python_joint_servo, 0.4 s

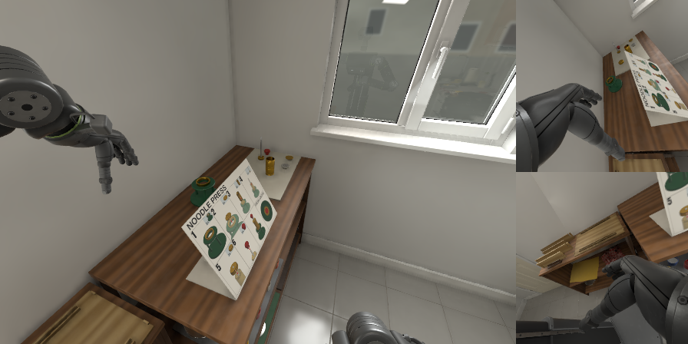R joints 8 47 -41 136 83 -67 40, 205 -29 1015, -79 44 -43, 60 70 -39, 81, tips 13 -10 103, 18 89 104, 3 89 105, -11 90 102, -24 88 86. L joints 125 62 -98 111 86 -81 49, 506 259 1296, 0 0 -100, -100 0 0, 81, tips 13 10 103, 18 -89 104, 3 -90 105, -11 -90 102, -24 -88 86. Torso joints 831. Base. Head -1 32. Camera 142 -1 1523, 85 -2 -53, -2 -100 0
right.servo_j([0.134, 0.816, -0.717, 2.379, 1.448, -1.176, 0.702])
right.gripper.move(0.081)
right.move_thumb(0.013, -0.010, 0.103)
right.move_index(0.018, 0.089, 0.104)
right.move_middle(0.003, 0.089, 0.105)
right.move_ring(-0.011, 0.090, 0.102)
right.move_little(-0.024, 0.088, 0.086)
left.servo_j([2.186, 1.086, -1.718, 1.932, 1.496, -1.414, 0.853])
left.gripper.move(0.081)
left.move_thumb(0.013, 0.010, 0.103)
left.move_index(0.018, -0.089, 0.104)
left.move_middle(0.003, -0.090, 0.105)
left.move_ring(-0.011, -0.090, 0.102)
left.move_little(-0.024, -0.088, 0.086)
torso.move(0.831)
base.move(0.000, 0.000, 0.000)
head.move(-0.019, 0.556)

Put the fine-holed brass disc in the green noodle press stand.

right.servo_j([0.133, 0.815, -0.718, 2.382, 1.445, -1.176, 0.705])
left.servo_j([2.188, 1.089, -1.717, 1.934, 1.497, -1.415, 0.853])
base.move(0.069, -0.097, -0.002)
